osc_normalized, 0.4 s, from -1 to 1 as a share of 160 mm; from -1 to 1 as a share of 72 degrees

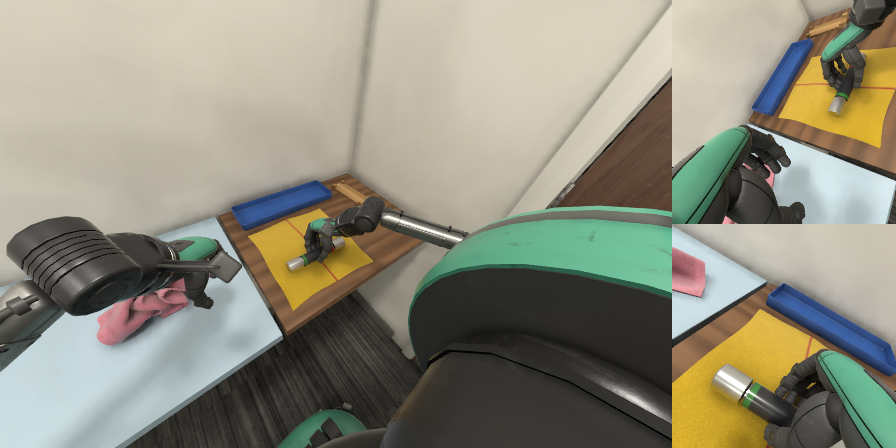R 441 -310 824, 2 23 -97, 100 1 3, 29, tips 15 21 125, 20 65 126, 4 64 125, -12 63 121, -28 60 110. L 403 -59 945, 0 1 -100, -79 62 1, 42, tips 15 -18 124, 21 -75 125, 4 -75 125, -12 -76 122, -28 -78 109. Base. Head -41 37. Camera 118 -56 1303, 52 -53 -67, -65 -75 8

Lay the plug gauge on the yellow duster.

[0.003, 0.001, 0.074, 0.000, 0.000, 0.000, 0.26, 0.001, -0.067, 0.010, 0.001, 0.048, 0.007, -0.001, 0.037, 0.003, 0.000, 0.029, 0.001, 0.000, 0.033, 0.002, -0.055, -0.329, -0.185, 0.000, 0.002, 0.087, 0.12, 0.000, 0.000, 0.000, 0.000, 0.000, 0.000, 0.000, 0.000, 0.000, 0.000, 0.000, 0.000, 0.000, 0.000, 0.000, 0.000, 0.000, 0.000, 0.000, 0.000]
